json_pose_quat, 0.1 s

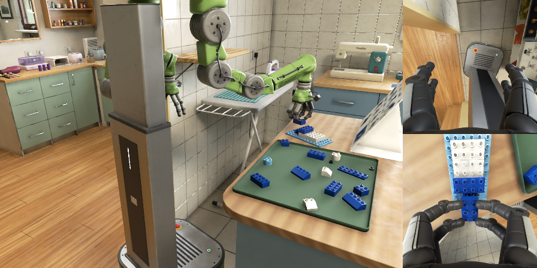R 540 -331 73, 0 0 -100, -99 17 0, 19, tips 19 -18 130, 18 17 131, -18 17 131, -18 -18 131. L 193 200 78, 0 0 -100, 18 -98 0, 126, tips 18 74 147, 18 -74 147, -18 -74 147, -18 74 147. Base. Camera -705 -986 549, 63 68 -38, 73 -69 -1
{"right": {"position": [0.540, -0.331, 0.073], "rotation": [0.001, 0.646, -0.763, -0.002], "gripper": 0.019, "thumb": [0.019, -0.018, 0.130], "index": [0.018, 0.017, 0.131], "middle": [-0.018, 0.017, 0.131], "ring": [-0.018, -0.018, 0.131]}, "left": {"position": [0.193, 0.200, 0.078], "rotation": [0.002, -0.996, -0.088, 0.000], "gripper": 0.126, "thumb": [0.018, 0.074, 0.147], "index": [0.018, -0.074, 0.147], "middle": [-0.018, -0.074, 0.147], "ring": [-0.018, 0.074, 0.147]}, "base": [0.000, 0.000, 0.000]}

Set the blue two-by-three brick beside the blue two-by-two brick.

{"right": {"position": [0.540, -0.331, 0.070], "gripper": 0.004, "thumb": [0.019, -0.010, 0.126], "index": [0.018, 0.004, 0.123], "middle": [-0.018, 0.004, 0.123], "ring": [-0.018, -0.002, 0.122]}}
